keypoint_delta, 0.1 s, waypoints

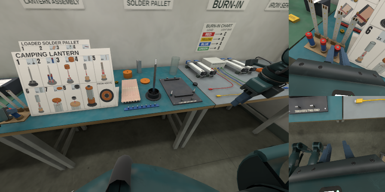R 397 279 294, -7 98 16, 94 1 34, 36. L -599 328 281, -37 50 78, 91 0 42, 17. Base. Camera 1170, 0 64 77, 100 0 0

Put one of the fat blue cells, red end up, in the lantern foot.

R501499499500500502500500502 L500490500496500498504500502 B500500500
